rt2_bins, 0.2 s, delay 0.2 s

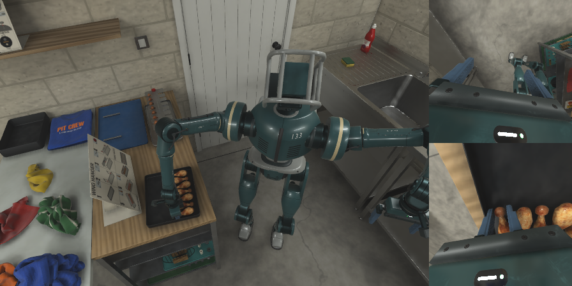R 391 -419 842, 0 0 -100, -81 -59 0, 27. L 352 411 1171, 0 0 -100, 0 -100 0, 110. Base. Camera 868 6 1998, -63 -25 -73, -31 95 -6

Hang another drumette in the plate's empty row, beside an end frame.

0 128 128 128 128 128 128 205 128 128 128 128 128 128 0 128 128 128
